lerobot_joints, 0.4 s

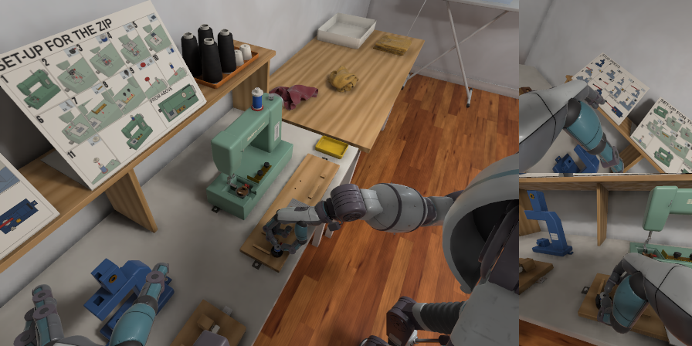R joints 26 16 -52 120 6 -60 53, 460 195 40, -4 51 -86, 96 25 11, 3, tips 25 40 133, 27 73 136, 9 55 81. L joints 5 25 67 139 58 -71 68, 420 598 455, 87 -37 -32, -42 -90 -9, 119, tips 21 13 152, 30 -130 154, 6 -130 154. Torso joints 513. Base. Camera 160 566 850, 50 -48 -72, -68 -73 1
{"right_j1.pos": 25.8, "right_j2.pos": 16.3, "right_j3.pos": -51.6, "right_j4.pos": 119.9, "right_j5.pos": 5.8, "right_j6.pos": -60.5, "right_j7.pos": 53.1, "right_grip.pos": 3, "right_thumb_x.pos": 24.6, "right_thumb_y.pos": 40.0, "right_thumb_z.pos": 132.8, "right_index_x.pos": 27.2, "right_index_y.pos": 72.9, "right_index_z.pos": 135.5, "right_middle_x.pos": 8.8, "right_middle_y.pos": 54.8, "right_middle_z.pos": 81.1, "left_j1.pos": 5.1, "left_j2.pos": 25.0, "left_j3.pos": 67.5, "left_j4.pos": 138.8, "left_j5.pos": 58.1, "left_j6.pos": -71.3, "left_j7.pos": 67.5, "left_grip.pos": 100, "left_thumb_x.pos": 21.4, "left_thumb_y.pos": 13.5, "left_thumb_z.pos": 151.9, "left_index_x.pos": 29.9, "left_index_y.pos": -129.6, "left_index_z.pos": 153.6, "left_middle_x.pos": 5.8, "left_middle_y.pos": -130.1, "left_middle_z.pos": 154.5, "t1.pos": 513.1, "forward.pos": 0.0, "left.pos": 0.0, "turn_left.pos": 0.0}

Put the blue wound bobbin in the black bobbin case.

{"right_j1.pos": 25.3, "right_j2.pos": 16.4, "right_j3.pos": -51.7, "right_j4.pos": 119.1, "right_j5.pos": 5.5, "right_j6.pos": -59.3, "right_j7.pos": 53.0, "right_grip.pos": 0, "right_thumb_x.pos": 24.4, "right_thumb_y.pos": 43.2, "right_thumb_z.pos": 132.1, "right_index_x.pos": 26.9, "right_index_y.pos": 70.0, "right_index_z.pos": 134.7, "right_middle_x.pos": 8.8, "right_middle_y.pos": 54.8, "right_middle_z.pos": 81.2, "left_j1.pos": 5.1, "left_j2.pos": 25.0, "left_j3.pos": 67.5, "left_j4.pos": 138.8, "left_j5.pos": 58.1, "left_j6.pos": -71.3, "left_j7.pos": 67.6, "left_grip.pos": 100, "left_thumb_x.pos": 21.3, "left_thumb_y.pos": 13.5, "left_thumb_z.pos": 151.9, "left_index_x.pos": 29.9, "left_index_y.pos": -129.5, "left_index_z.pos": 153.6, "left_middle_x.pos": 5.7, "left_middle_y.pos": -130.0, "left_middle_z.pos": 154.5, "t1.pos": 513.1, "forward.pos": 0.0, "left.pos": -0.2, "turn_left.pos": 0.0}
